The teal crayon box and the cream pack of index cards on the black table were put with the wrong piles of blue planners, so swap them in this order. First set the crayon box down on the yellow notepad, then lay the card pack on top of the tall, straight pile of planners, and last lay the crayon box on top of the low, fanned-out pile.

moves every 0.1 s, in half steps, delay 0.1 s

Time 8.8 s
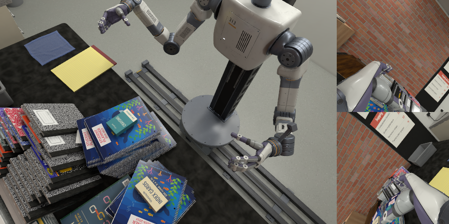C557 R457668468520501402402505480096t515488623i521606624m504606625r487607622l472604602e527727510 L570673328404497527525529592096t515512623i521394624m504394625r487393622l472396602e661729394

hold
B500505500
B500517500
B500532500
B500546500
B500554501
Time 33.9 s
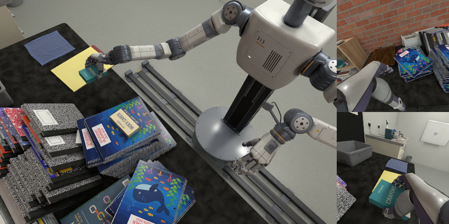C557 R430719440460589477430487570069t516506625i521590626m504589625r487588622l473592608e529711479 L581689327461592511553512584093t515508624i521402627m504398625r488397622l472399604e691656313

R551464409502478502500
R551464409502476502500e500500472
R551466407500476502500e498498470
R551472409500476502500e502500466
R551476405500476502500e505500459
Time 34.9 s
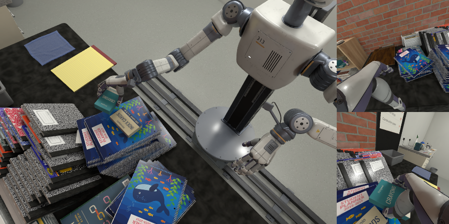C557 R457706390469588464408482535069t516506625i521590626m504589625r487588622l473592608e532712459 L581689327461592511553512584093t515508624i521402627m504398625r488397622l472399604e691656313

R554498402500476502500
R554500402500476502500e511492456
R553500405500478502500e497482464
R555500404500478502500l499500500e488474469
R553502405500476502500e482468470
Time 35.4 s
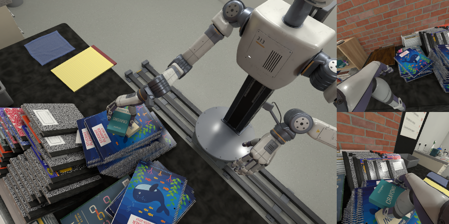C557 R471706364475588459403480516069t516506625i521590626m504589625r487588622l473592608e533708448 L581689327461591511553512584093t515508624i521402627m504398625r488397622l472399604e691656313

R554504402500476502500e480464468
R553508405502476502500e487466463
R551514407502478502500e504476455
R553518407500478502500e520484449
R553524407500476502500e526486448
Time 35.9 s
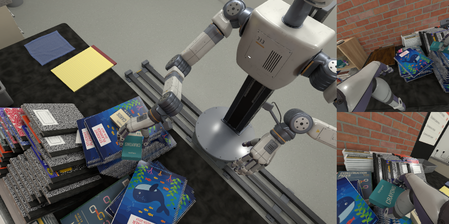C557 R484708341482588457402479497069t516506625i521590626m504589625r487588622l473592608e531702440 L581689327461592511553512584093t515508624i521402627m504398625r488397622l472399604e691656313

R551528409500476502500e528486448
R553532409500478502500e531484446
R552536413500480502500e533480445
R548548419500482502500e522470453
R542562430500486500500e513462458
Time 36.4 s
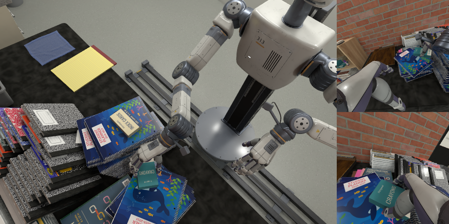C557 R500717314490589454406477475069t516506625i521590626m504589625r487588622l473592608e540695423 L581689327461592511553512584093t515508624i521402627m504398625r488397622l472399604e691656313

R523564455500492500500e506468469
R509558475e505476479 L500500500
R503540490e501486490
R500522496e499492494
Re500498498
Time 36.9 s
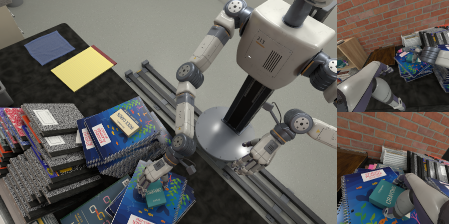C557 R505731305493589454407477470069t516506625i521590626m504589625r487588622l473592608e541689418 L581689327461592511553512584093t515508624i521402627m504398625r488397622l472399604e691656313

R500502500
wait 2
Rt500510500i500495500m500498500r500499500
Rt500499500i500499500m500499500r500499500
Rt500498500i500502500m500502500r500502500l500502499
Rt500496500i500504500m500505500r500505500l500504498
Rt499493500i500506500m500508500r500509500
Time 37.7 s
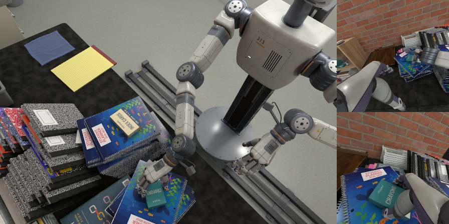C557 R504732305493589454407477470075t516502625i521592626m504591625r487590622l473593608e541689418 L581689327461591511553512584093t515508624i521402627m504398625r488397622l472399604e691656313

Rt499493500i500506500
R500502500t499496500i500503500l499504498
Rl499505498
R500490504t500495500i500504500m500505500r500506500l498510495
R498470512i500504500l498510495e470486518
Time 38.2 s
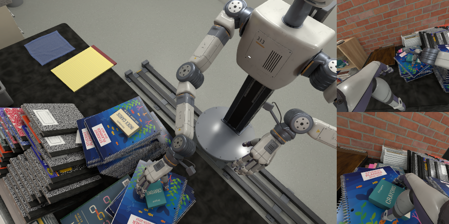C557 R505731306493589454407477470089t515495625i521599626m504599626r487599622l473597606e541690418 L581689327461591511553512584093t515508624i521402627m504398625r488397622l472399604e691656313

R499448524i500504500l499506497e453482530
R503430536l499502499e449484541
R514424547
R523424556
R534430560
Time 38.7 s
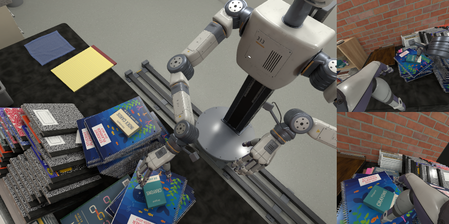C557 R506716314492588454407477470095t515491624i521601626m504602625r487603622l472602604e531687426 L581689327461591511553512584093t515508624i521402627m504398625r488397622l472399604e691656313

R540436563
R540446560
R536456550
R524470533
R510486515
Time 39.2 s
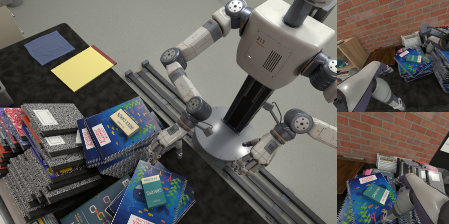C557 R516701329492588454407477470095t515491624i521601626m504602625r487603622l472602604e523688436 L581689327461591511553512584093t515508624i521402627m504398625r488397622l472399604e691656313

hold
hold
hold
hold
hold
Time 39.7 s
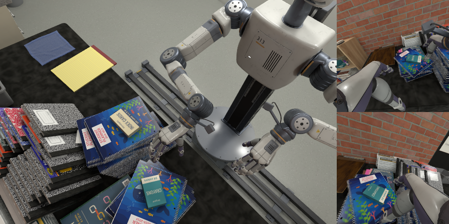C557 R516701330493589454407477470095t515491624i521601626m504602625r487603622l472602604e523688437 L581689327461591511553512584093t515508624i521402627m504398625r488397622l472399604e691656313

hold
hold
hold
hold
hold
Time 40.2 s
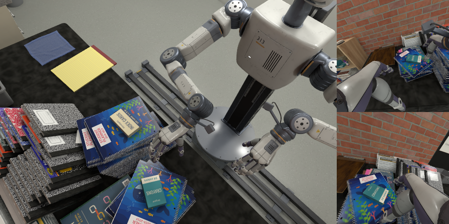C557 R516701330493589454407477470095t515491624i521601626m504602625r487603622l472602604e523688437 L581689327461591511553512584093t515508624i521402627m504398625r488397622l472399604e691656313

done
